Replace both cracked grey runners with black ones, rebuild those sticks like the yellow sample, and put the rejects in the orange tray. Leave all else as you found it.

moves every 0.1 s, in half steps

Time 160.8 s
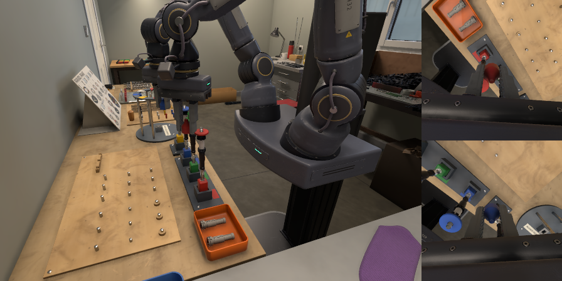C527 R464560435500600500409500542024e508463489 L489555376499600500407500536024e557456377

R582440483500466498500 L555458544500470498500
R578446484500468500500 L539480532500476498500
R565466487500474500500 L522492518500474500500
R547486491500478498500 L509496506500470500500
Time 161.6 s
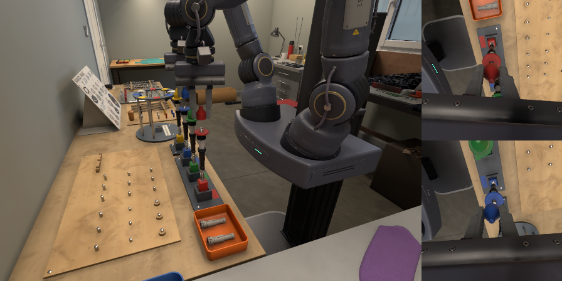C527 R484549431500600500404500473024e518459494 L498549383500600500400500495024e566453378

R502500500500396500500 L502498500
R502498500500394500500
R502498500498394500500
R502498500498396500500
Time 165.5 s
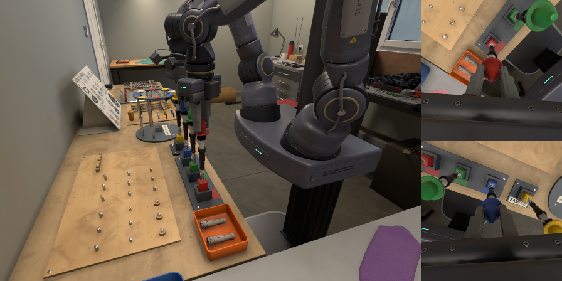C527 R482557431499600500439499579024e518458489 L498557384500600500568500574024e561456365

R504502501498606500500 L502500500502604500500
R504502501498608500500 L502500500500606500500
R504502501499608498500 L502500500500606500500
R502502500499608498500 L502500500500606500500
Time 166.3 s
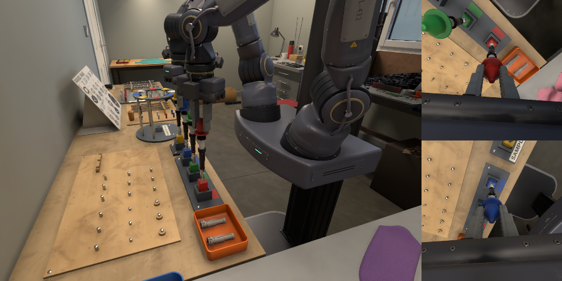C527 R482557431500600500571500571024e521457485 L497557384500600500581500442024e560458359

R504502501500610500500 L502500500500608500500
R504502501500604500510 L502500500500602500510
R504502501500588500500 L502500500500586500500
R502502500500562500500 L502500500500560500500
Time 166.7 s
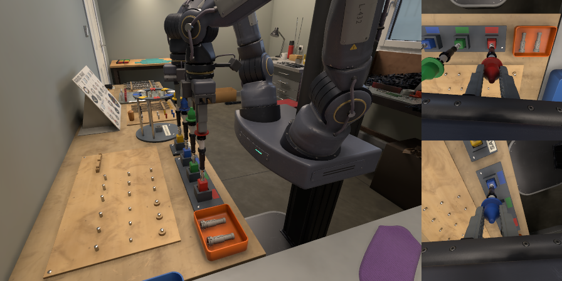C527 R482557431500600500600500500024e524456483 L497557384500600500517500401024e559459356

R502502500500512500500 L502500500500512500500
R502502500500464500500 L502500500500464500500
R504502501500424500500 L501500502500424500500
R504502501500402500500 L502498500500400500500e503492521
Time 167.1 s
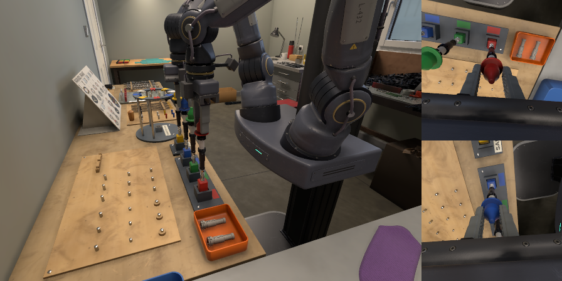C527 R482557431500600500595500531027e523456483 L498558384500600500547500412034e559459356

R502502500500390500500 L502498500500392500500
R502500500500388500500 L502498500500390500500
R502498500500392500500 L502500500500392500500
R502498500500392500500 L502500500500392500500
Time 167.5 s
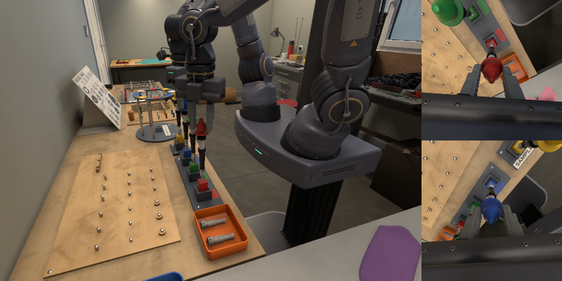C527 R483558431500600500543500590034e521457485 L498558384500600500596500473034e560458360

R502498500500392500500 L502498500500392500500
R502498500500390500500 L502498500500390500500
R502498500500390500500 L502498500500390500500
R502498500500392500500 L502500500500392500500
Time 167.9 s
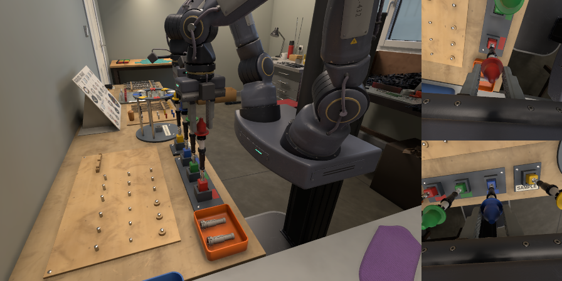C527 R482557431500600500473500596034e519458488 L498557384500600500590500543034e561457363

R502500500500392500500 L502500500500392500500
R502500500500388500500 L502500500500388500500
R502500500500388500500 L502498500500388500500e500494527
R502498500500392500500 L502498500500392500500
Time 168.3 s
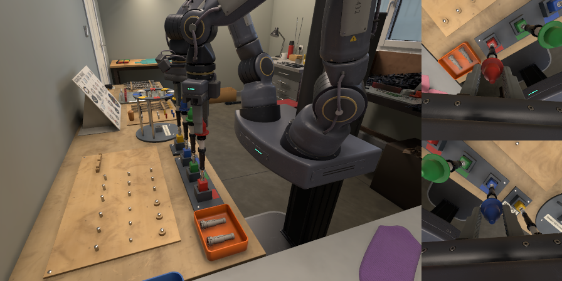C527 R482557431500600500408500539034e517459490 L497557384500600500523500597034e561456367

R502498500500390500500 L501498502500390500500
R502498500500392500500 L502500500500392500500
R502500500500392500500 L502498500500392500500
R502500500500390500500 L502498500500390500500
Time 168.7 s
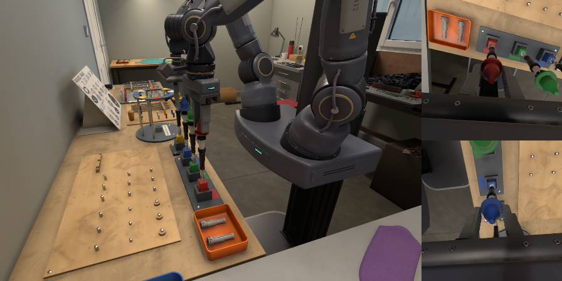C527 R482557431500600500408500461034e514460492 L497557384500600500446500584034e561455372

R502500500500390500500 L502500500500390500500
R502498500500392500500 L502500500500392500500
R502498500500390500500 L502498500500390500500
R502498500500392500500 L502498500500392500500
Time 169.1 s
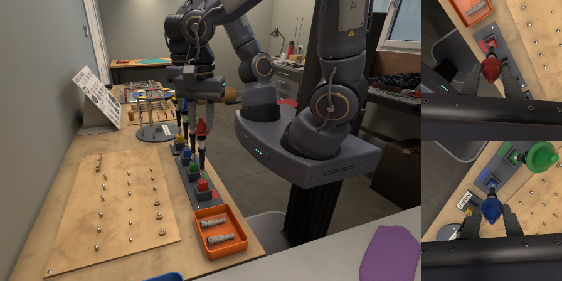C527 R483557431500600500455500411034e512462494 L497557384500600500404500529034e562454377

R502500500500390500500e482514516 L502500500500390500500
R502500500500390500500 L502500500500390500500e501500539
R502500500500388500500 L502498500500388502500
R502498499500392500485 L502498500500394502484
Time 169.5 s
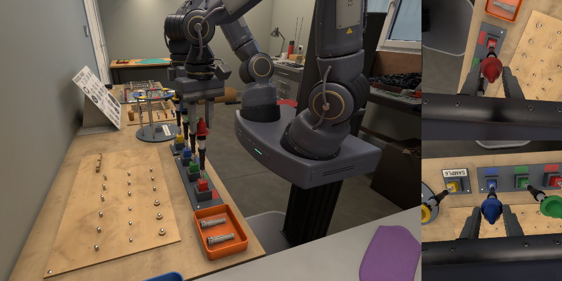C527 R482557431500600500534500406034e508465497 L497557384500600500413500450034e562454385

R502498499500412500500 L502498499500412500500
R502498500498432500500 L502500499500432500500
R502500500500464500500 L502500500500464500500
R502500500
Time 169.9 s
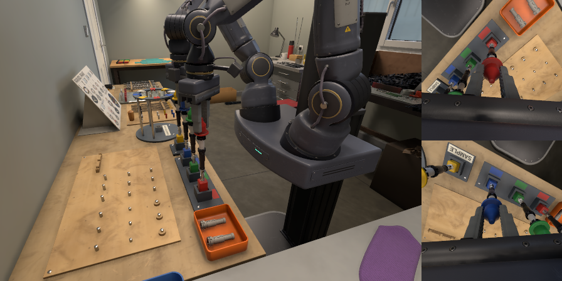C527 R482557431500600500575500433024e506467499 L497557384500600500448500415024e562454390

R502500499500498500500
R502500500
R502500500500500500493 L502498500500500500494
R502500500500500500504
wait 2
R502500500500526500500 L502498500500524500500
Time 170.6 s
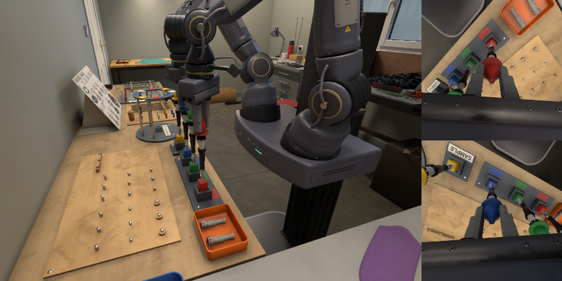C527 R482557431500600500575500434024e506467499 L497557384500600500448500414024e562454390

R502500500500552500500 L502498500500552500500
R502500500500578500500 L502498499500578500500
R502500500500596500500 L502498499500596500500
R502500500500604500500 L502498499500604500500
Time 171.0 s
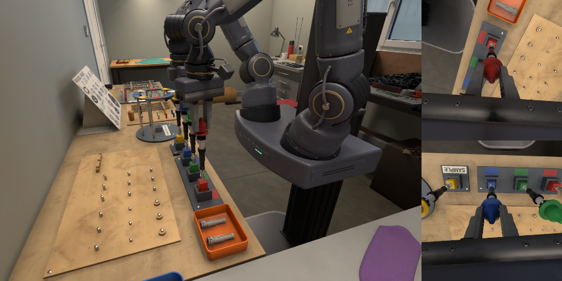C527 R482557431500600500541500409024e508465497 L497557384500600500417500444024e562454384

R502500500502608500500 L502498500500608500500
R502500499502608500500 L502500500500608500500
R502500500502608500500 L502500500500608500500
R502500500500608500500 L502500500500608500500
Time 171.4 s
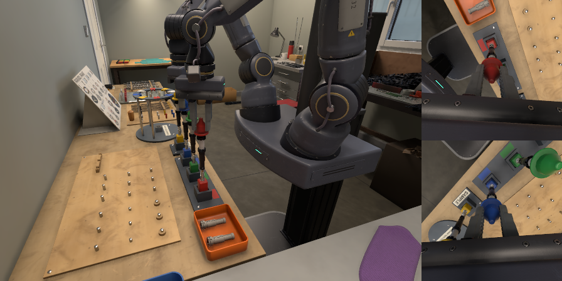C527 R482557431500600500455500411024e512462494 L497557384500600500404500529024e562454377

R502500500500606500500 L502500500500606500500
R502500500500608500500 L502500500500606500500
R502500500500606500500 L502500500500606500500
R504500501500608500500 L502500500500608500500
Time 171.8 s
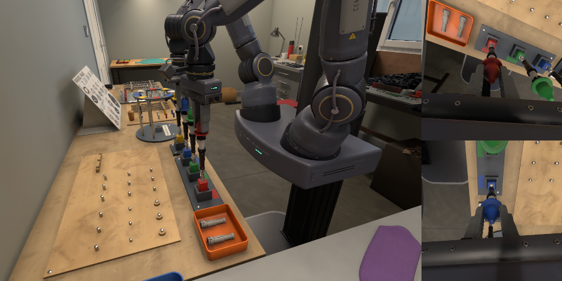C527 R482557431500600499405500468024e514461492 L497557384500600500452500588024e561455371

R504500501500608498500 L502500500500608500500
R502500500500608498500 L502500500500608500500
R502500500500608498500 L502500500500608500500
R502500500500606500500 L502500500500606500500e498502489
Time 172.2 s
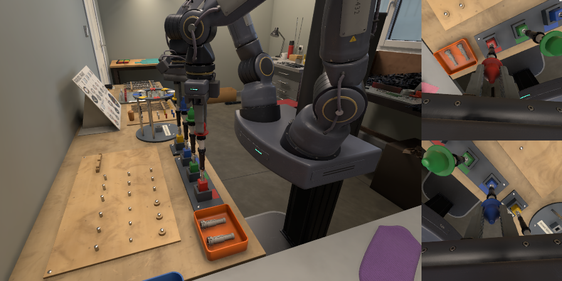C527 R482557431500600500407500537024e517459490 L497558384500600500520500598024e561456367

R502500500500606500500 L502500500500606500500
R504500501500610500500 L502500500500610500500
R502500500500608500500 L502500500500608500500
R502500500500608500500 L502500500500608502500
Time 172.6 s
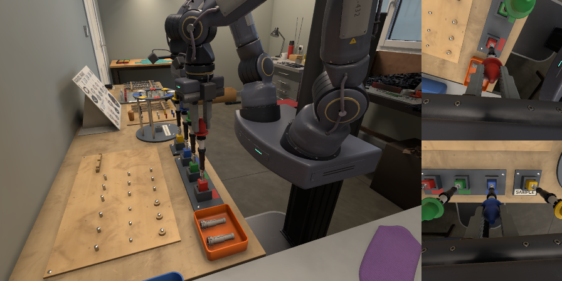C527 R482557431499600500461500592024e519458488 L497558384500600500584500555024e560457364

R502500500500606500500 L502500500500606502500
R502500500500608500500 L502500500500608500500
R502500500500608500500 L502500500500608500500
R502500500500606500500 L502500500500606500500
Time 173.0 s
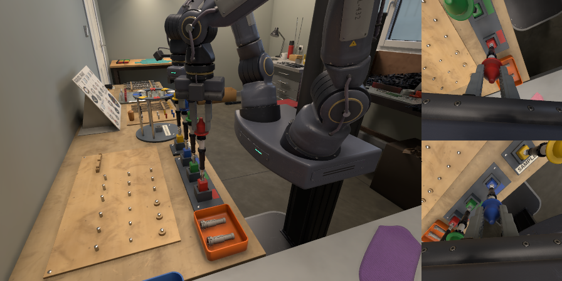C527 R482557431500600500546500589024e521457485 L497558384500600500595500470024e560458360

R502500500500606500500 L502500500500606500500
R502500500500608500500 L502500500500608500500
R502500500500604500510 L502500500500604500510
R502500500500586500509 L502500500500586500500
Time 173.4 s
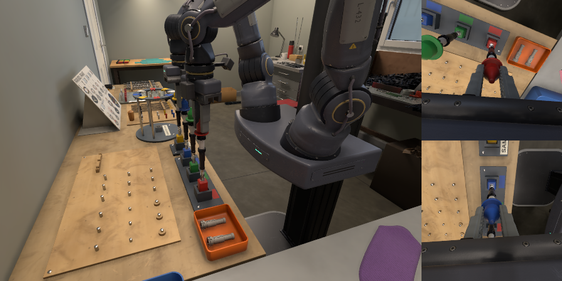C527 R482558431500600500595500531024e523456483 L497558384500600500547500411024e559459357

R502500500500562500500 L502500500502560500500
R502500500500514500500 L502498500500514500500
R502498500500464500500 L502498500500464500500
R502498500500424500500 L502498500500424502500e504492517
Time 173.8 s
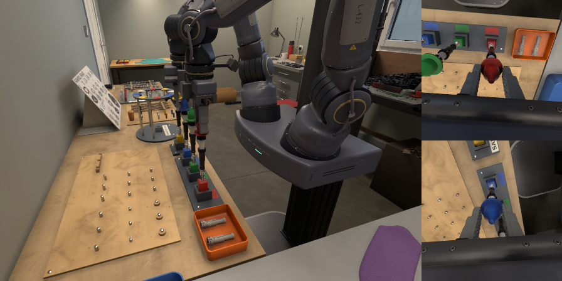C527 R482558431500600500599500512033e524456482 L498558384501600500529500404034e559460356

R502498500500402500500 L502500500500402502500
R502500500500394500500 L502498500500394500500
R502500500500392500500 L502500500500394500500
R502500500500392500500 L502498500500394500500
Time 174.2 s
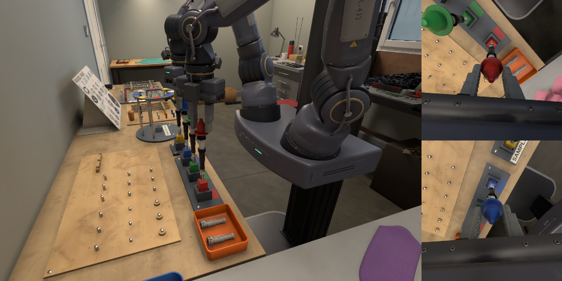C527 R482558431500600500560500580033e521457484 L497558384500600500589500455034e560458359

R501498502500392500500 L502498500500392500500
R501498502500394500500 L502498500500392500500
R502498500500394500500 L502500500500394500500
R502500500500394500500 L502500500500394500500
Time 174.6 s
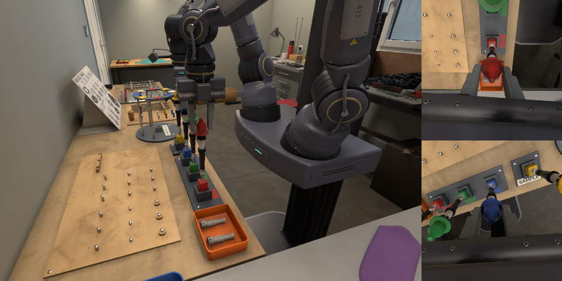C527 R482558431500600500495500600033e519458487 L497558384500600500597500522034e560457363

R502500500500392500500 L502500500500392500500
R502498500500394500500 L502500500500394500500
R502498500500392500500 L502498500500392500500e502494525
R502498500500390500500e482510514 L501498502500390500500
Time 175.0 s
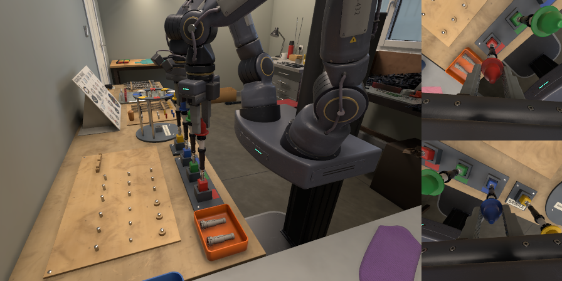C527 R482558431500600500419500559033e517459489 L497558383500600500544500590034e561456367

R502500500500392500500 L501498502500392500500
R502500500500394500500 L502498500500394500500
R502498499500392500500 L502498499500392500500
R502498500500394500500 L502498500500394500500
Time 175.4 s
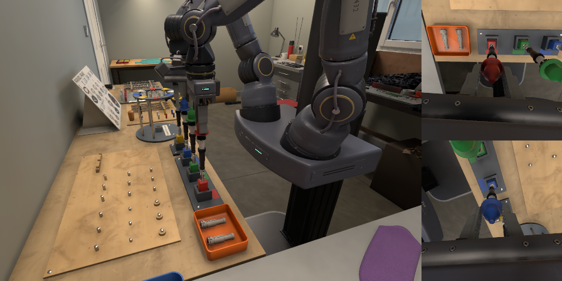C527 R482558431500600500401500484033e514461492 L497558384500600500467500595034e561455371

R502500500500392500500 L502500500500392500500
R502500500500392500500 L502500500500392500500
R502498500500390500500 L502500500500390500500
R502498500500392500500 L502498500500392500500
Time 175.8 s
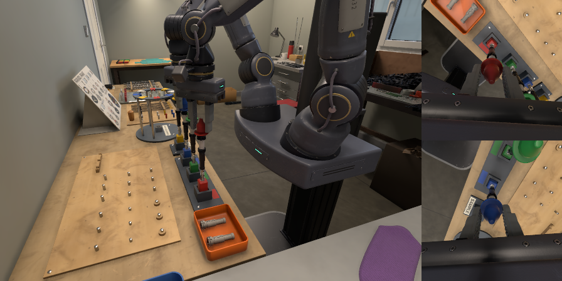C527 R482558431501600500443500418033e511462494 L497558384500600500409500542034e561454376

R502498500500394500500 L502498500500394500500
R502500500500394500500 L502498500500394500500
R502500500498390500500 L502498500500392500500e502500542
R502500500498392500500 L502500500500392500500
